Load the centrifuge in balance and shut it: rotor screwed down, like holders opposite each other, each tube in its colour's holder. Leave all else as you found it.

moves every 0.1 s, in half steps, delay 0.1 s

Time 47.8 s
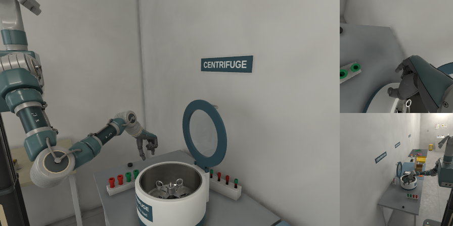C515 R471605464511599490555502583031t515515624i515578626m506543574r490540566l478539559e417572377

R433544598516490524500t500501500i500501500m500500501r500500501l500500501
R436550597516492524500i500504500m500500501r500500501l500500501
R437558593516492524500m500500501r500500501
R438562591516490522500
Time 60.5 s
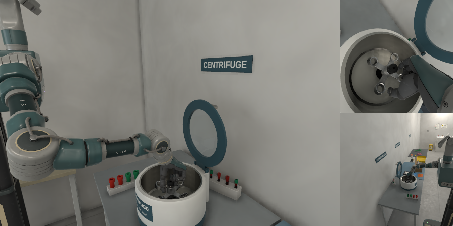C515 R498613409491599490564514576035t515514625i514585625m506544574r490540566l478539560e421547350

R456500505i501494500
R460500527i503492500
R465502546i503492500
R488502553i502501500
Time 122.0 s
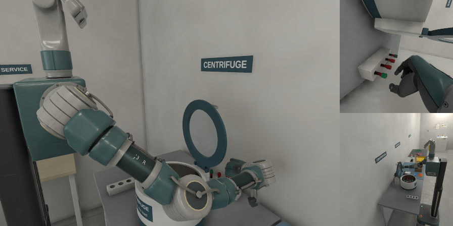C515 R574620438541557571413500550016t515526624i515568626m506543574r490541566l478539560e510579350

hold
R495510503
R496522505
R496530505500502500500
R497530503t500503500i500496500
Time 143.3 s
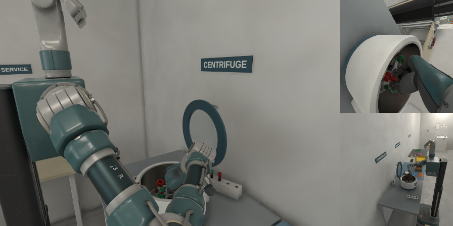C515 R509615410516575564406531488007t515531624i516560626m506545563r490543556l478542551e497574310

Rt500498500i499503500
Rt500494500i499508499m500498503r500498504l500499501
R497496501t500496500m500500504l501498505
R495482503t500497500i500505500m500499507r500498507l500499504
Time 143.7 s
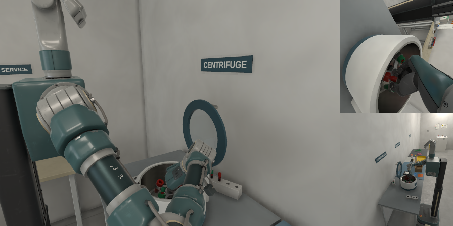C515 R509614410516575564406531488013t515527624i515565625m506544565r490542558l478541552e497574310

R492468504m500500503l500499503
R496462499m500500502r500500504l500500502
R504464489m500500502r500500502
R527464469506504502500r500500502l501500502
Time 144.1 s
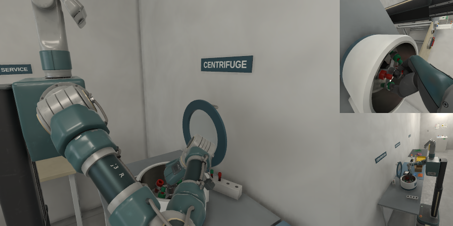C515 R509608410516575564406531488016t515526624i515569626m506544569r490541564l478540556e499572309

R551464451509510505500m500500502r500500502
R580470441518518510500m500500502l500500502
R603478447525526512500m500500502
R620494465529532514500m500500502
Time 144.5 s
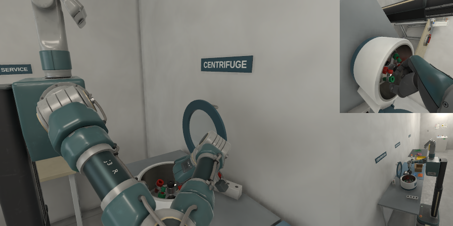C515 R522602400518570569404526499016t515525624i515569626m506544572r490541566l478540558e496564300

R625508489529532514500m500500502
R620524519531532516500l501499501
R611534546531532516500
R592542573527530513500
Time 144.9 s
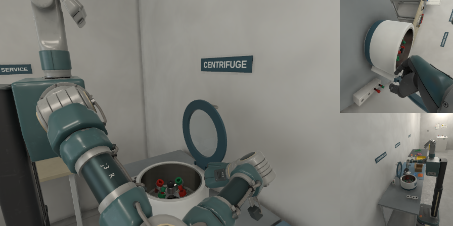C515 R548604400528556578404512526016t515525624i515569626m506544574r490541566l479539560e498573309

R573546595524528512500e523550598
R550546614515518507500
R529540625506508502500
R510536633
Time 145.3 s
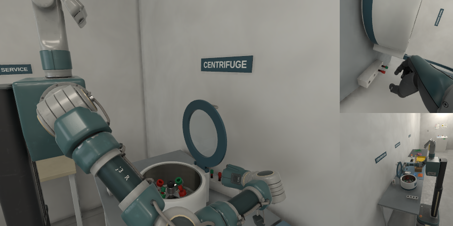C515 R564612420537547580409500542016t515525624i515569626m506544574r490540566l479539560e503582331

R495532635
R484526623
R477518604
R481512574
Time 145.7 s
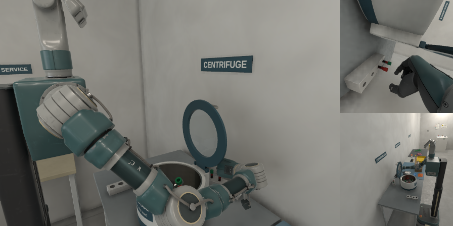C515 R564619446537547580409500542016t515525624i515569626m506544574r490540566l479539560e505584351

R485506548
R491502522e504498514
Re506496502
hold
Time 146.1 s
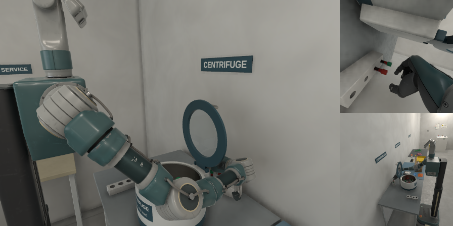C515 R561620454537547580409500542016t515525624i515569626m506544574r490540566l479539560e506584355

hold
R491510501
R485520501
R485530501
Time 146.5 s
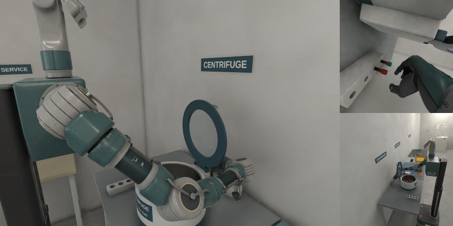C515 R561622454537547580409500542016t515525624i515569626m506544574r490540566l479539560e505585354

R489530501t500502500i500497500
R493530502t500504500i500495500
R495522503t500504500i500494500
R496512501t500504500i500494500
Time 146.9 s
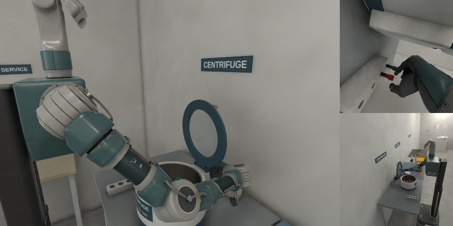C515 R559628454537547580409500542012t515528624i515565626m506544574r490540566l479539560e503587357

Rt500504500i500494500
Ri501494500
Rt500504500i501494500
Rt500502500i500496499
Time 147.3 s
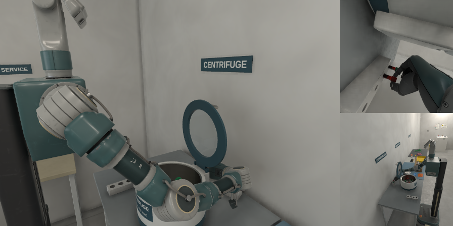C515 R559629454537547580409500542006t515531624i516560626m506544574r490540566l479539560e503587357

Rt501508498i501491497m500500498r500500498l500501498
Rt501513495i502487494m500500497r500500497l500500497
Rt501514495i502486494m500500497r500500497l501500497
Rt501515495i502485495m500500497r500500497l501500497
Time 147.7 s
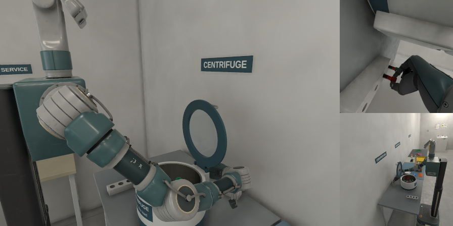C515 R559629454537547580409500542004t515532624i516558625m506544572r490540564l479539558e503587357

Rm500500497r500500497
Rm500500497r500500497l500500498
Rm500500497r500500497l500500498
hold
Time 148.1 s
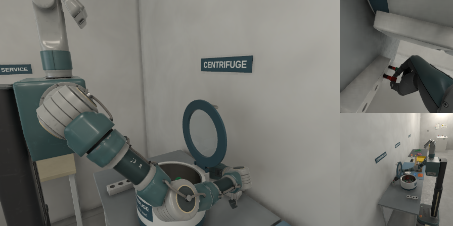C515 R559629454537547580409500542004t515532624i516558626m506544568r490540560l479539555e503587357

Rm500500497r500501497l500501498
R498498499
Rm500500497l500501498
Rr499501499l500501499
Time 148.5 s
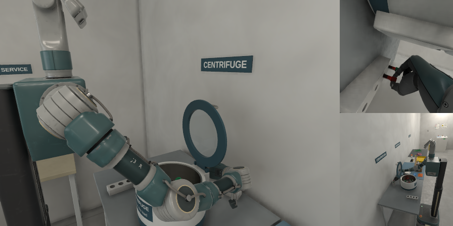C515 R559629454537547580409500542004t515532624i516558626m507544565r490541557l479540552e503587357

hold
R498500499
Ri503485494m500501499r500501499l500501499
R498490499
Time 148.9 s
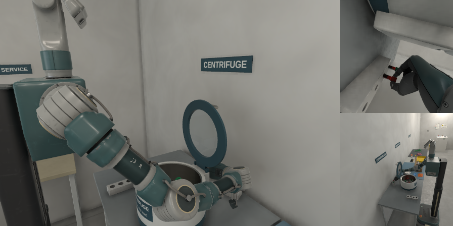C515 R559629454537547580409500542004t515533624i516558626m507544564r490542557l478541551e503587357

R498474499
R500456500
R499442502
R500442494
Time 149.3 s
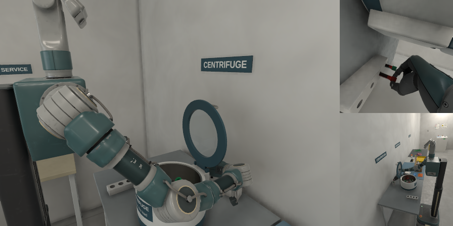C515 R559623454537547580409500542004t516532624i517558626m507545563r490542556l478542551e504586354

R504454480
R513458460
R524452436e515478452
R532448412e515474440
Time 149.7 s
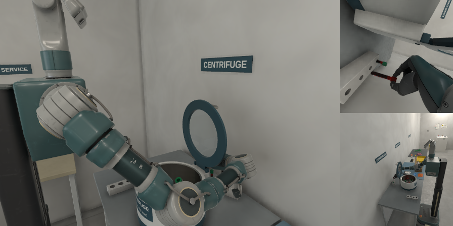C515 R562613448537547580409500542004t515532624i517558626m507545563r490542556l478542551e506583346

R535448396e511472434
R531452390502506501500e500476429
R524456390500516500500t503514496r500501500
R514462397500530500500
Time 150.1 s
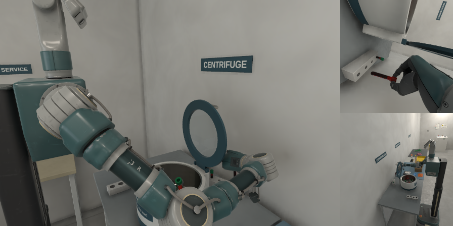C515 R569603426540547579411500545004t515532624i517557626m507545563r490542556l478542551e506578330

R504466407500544500500
R494468414497556501500
R487468416497560501500e440460380
R481466421500558500500
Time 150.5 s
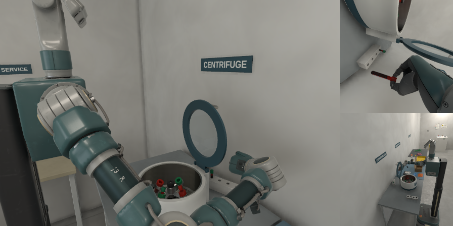C515 R571596406563549561431500572004t515532624i517557626m507545563r490543556l478542551e495573306

R476468429500554500500
R475468440500550500500
R473470452500542500500e475416440
R472474462502536501500e463468463
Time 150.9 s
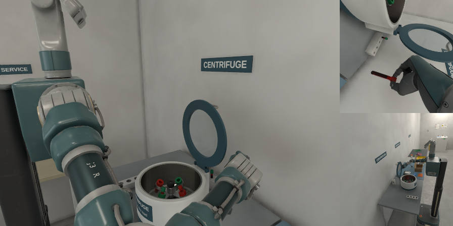C515 R567590390581549532462500593004t515532624i517557626m507545563r490543556l478542551e487555288

R471476466502534501500e449524482
R471476459500534500500e435556492
R465470447500536500500
R461468444499534502500t503515496
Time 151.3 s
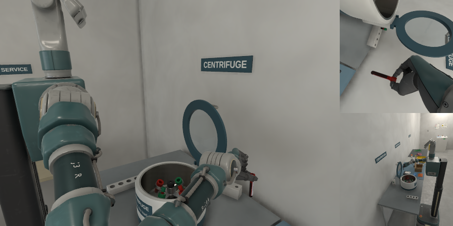C515 R562585381586550513485500599004t515532624i517557626m507545563r490543556l478542551e474564286

R467472454497522501500
R479482472498510499500
hold
R498498499
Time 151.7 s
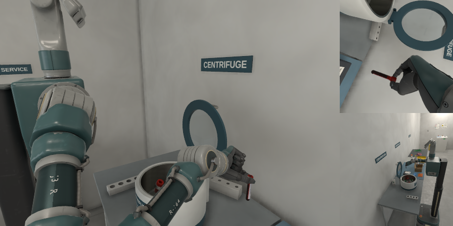C515 R556580372587550501499500600004t516532624i517557626m507545563r490543556l478542551e466567284

hold
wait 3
R497500503
hold
R497500503
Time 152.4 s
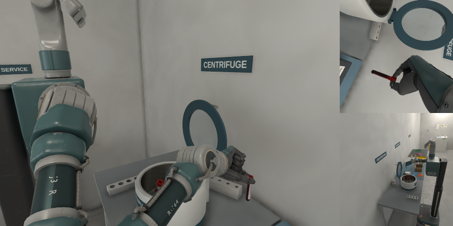C515 R556580372587550501499500600004t516532624i517557626m507545563r490543556l478542551e466568285

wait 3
B499504500
B496513501
B492525502
Ri501486495 B488536502
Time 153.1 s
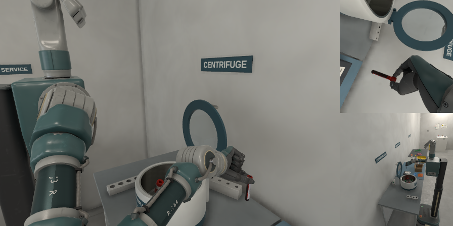C515 R555581374586550501499500600004t516532624i517557626m507545563r490543556l478542551e463568288

B485545503
B483553503
B481559504
B479563504
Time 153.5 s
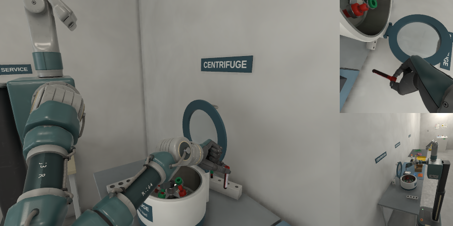C515 R539580390587550502498500600004t516533624i516558626m507545563r490543556l478542551e448568304

B478565504
B479565504
B480563504
B481559504
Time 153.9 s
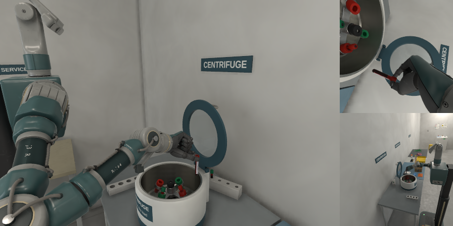C515 R518580411587550503497500600004t516533624i516558626m507545563r490543556l478542551e428568324

B482553503
B485546503
B488537502
B491527502
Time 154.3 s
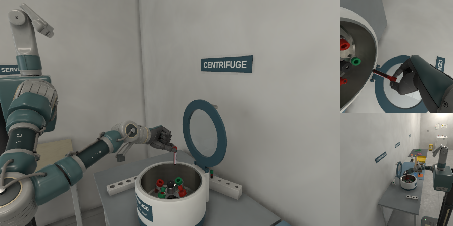C515 R501580428587550504496500600004t517533624i516558626m507545563r490543556l478542551e412568338

B495516501
hold
Rt501515495
hold
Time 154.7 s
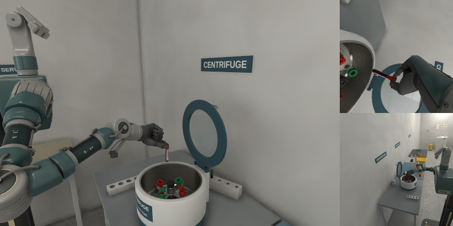C515 R496580432587550504496500600004t516533624i516558626m507545563r490543556l478542551e409567341

hold
hold
hold
hold
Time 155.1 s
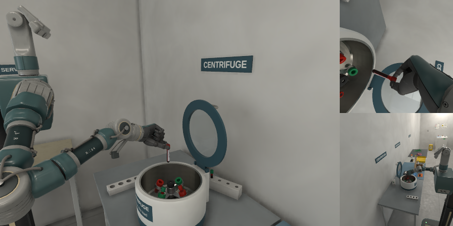C515 R497580432587550504495500600004t516533624i516558626m507545563r490543556l478542551e410568341

hold
R497506490501504503500
R497514480504510508500
R496520475507520515500
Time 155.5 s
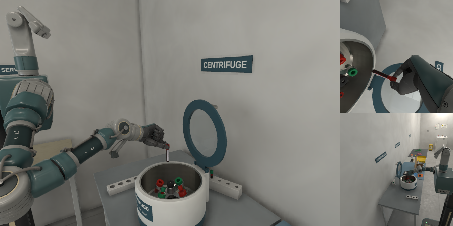C515 R496581431586551503497499600004t516533624i516558626m507545563r490543556l478542551e408569341

R498524476509530522500
R500534477513538530500
R502540477514544533500
R500540481515542531500
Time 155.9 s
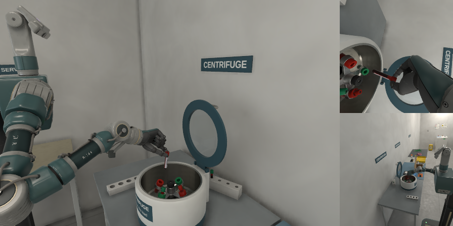C515 R496588425574566489521493598004t516533624i516558626m507545563r490543556l478542551e405578348

R498536489512534526500
R496530494507522517500
R494526498503514510500
R496516499
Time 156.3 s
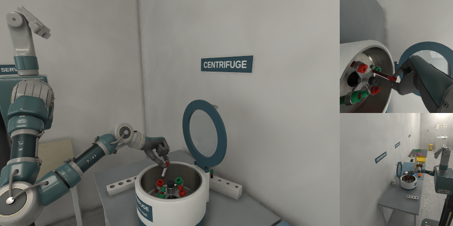C515 R496596422559578480542492590004t516533624i516558626m507545563r490543556l478542551e405585353

Rt500515495
R497500501500500500500
R497498501
R497500503
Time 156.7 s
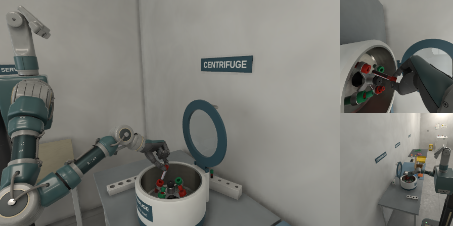C515 R496598422558579479544492589004t515533624i516558626m507545563r490543556l478542551e405585354

R497508508497498503500
R496518511496496505500
R494522511
R488526510
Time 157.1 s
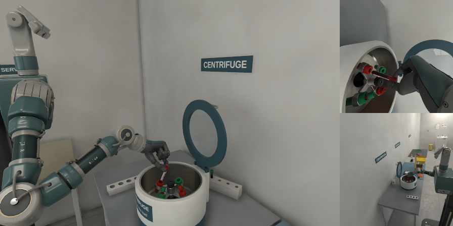C515 R495600423556580479543494590004t515533624i516558626m507545563r490543556l478542551e406585354

R483536511499500502500
R480544514
R480546514
R481542512
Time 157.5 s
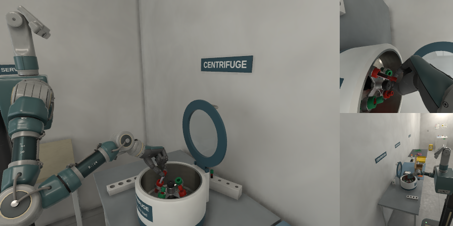C515 R493608425555580478543495590004t515533624i516558626m507545563r490543556l478542551e401589356

R486530510
R490518505
hold
R497502501
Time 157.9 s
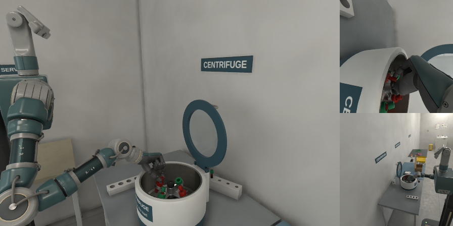C515 R490614427556580478543495590004t515533624i516558626m507545563r490543556l478542551e398590358

R497500501498500499500
hold
hold
hold
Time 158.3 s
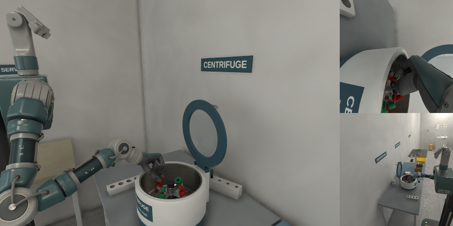C515 R490614427556580478543495590004t515533624i516558626m507545563r490543556l478542551e398590358

R497498501t502511497i502488496
Rt501504499i501496499
Rt500499500i500501500
R499498502t500499500i500501500
Rt500498500i500502500
Rt500498500i500502500
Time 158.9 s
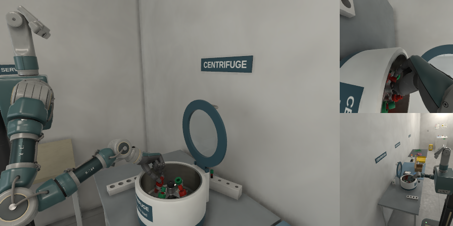C515 R490614427556580478543495590007t515531624i516560626m507545563r490543556l478542551e398590358

Rt500495500i499507500m500500502r500499501l500499501
R498496499t500493500i499508499m500501504r500500503
R501482498t500496500m500500505r500499504l500499504
R503466499m500498507r500499503l501497505
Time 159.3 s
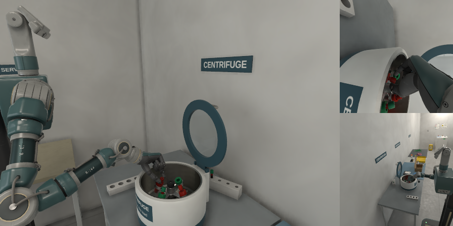C515 R491613427556580478543495590017t515525624i515568625m507546566r490543559l478541552e399590357

R503460503r500498506l501498506e518494498
R502460513m500500502
R503458539499506497500i500499500m499500502r500499505l500501503
R508458567494514494500r500500502l500500502
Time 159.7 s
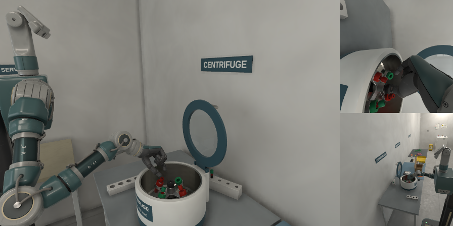C515 R492604429556580477544495590017t515525624i515569625m507544571r490540565l478539558e405591360

R523470595488524492500m500500502r500500501
R539484616483534488500m500500502
R556500624482538485500
R566514619481538483500
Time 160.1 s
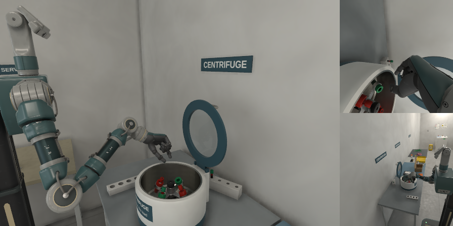C515 R500600451555572457562500578016t515525624i515569625m506543574r490540566l478539560e420600390

R575528605481538483500
R583538593483536483500
R596546577488526487500e558460610
R605550557493516491500e572444572
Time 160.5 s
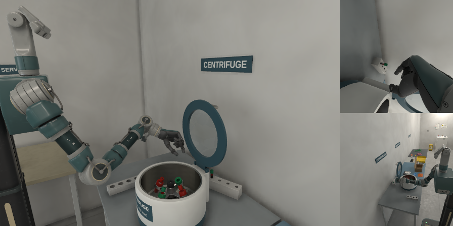C515 R517607471548559435580501560016t515525624i515569625m506543574r490540566l478539560e431597420

R613552517e567444543
R613554487500502500500e552450527
R599546461
R577536451
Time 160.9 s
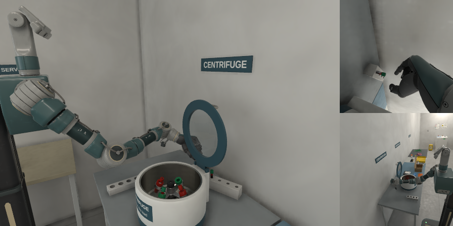C515 R541616471546557432583501556016t515525624i515569625m506543574r490540566l478539560e443586427

R553524453
R532516465
R514506479
hold
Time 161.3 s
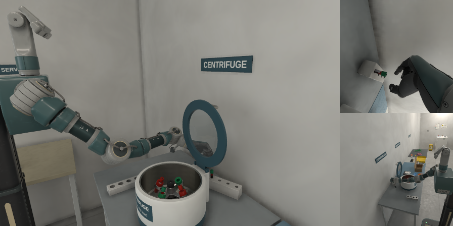C515 R549619463546557432582500557016t515525624i515569625m506543574r490540566l478539560e446583426

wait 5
R498498499
hold
hold
hold
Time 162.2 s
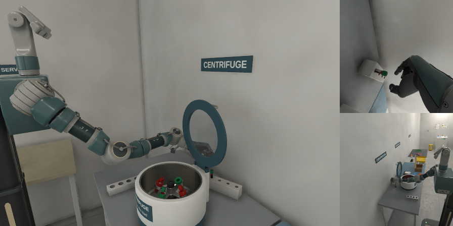C515 R549620463546558433582500557016t515525624i515569625m506543574r490540566l478539560e446583425

R501508503
R505520504
R504530506
R502532505t500503500i500498500
R499526502t500505500i500496500
